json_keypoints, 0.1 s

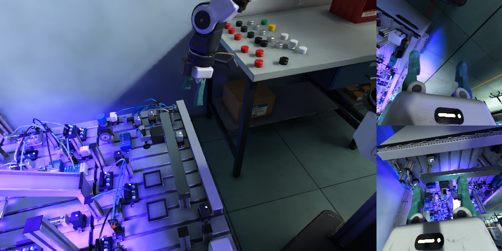R 328 -535 976, 24 -7 -97, 21 98 -2, 67. L 402 -24 1033, 0 0 -100, 0 100 0, 72. Camera 605 -111 1338, -38 -62 -69, -83 56 -5
{"right": {"points": [299.6, -526.9, 1092.0, 319.0, -577.5, 976.5, 337.0, -492.4, 974.9]}, "left": {"points": [402.3, -24.6, 1153.4, 402.1, 21.6, 1033.5, 402.2, -70.4, 1033.3]}}

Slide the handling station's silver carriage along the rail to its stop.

{"right": {"points": [340.3, -531.8, 1067.8, 367.0, -586.6, 955.7, 391.0, -503.0, 954.3]}, "left": {"points": [402.0, -24.8, 1153.4, 401.9, 21.4, 1033.5, 402.0, -70.6, 1033.4]}}
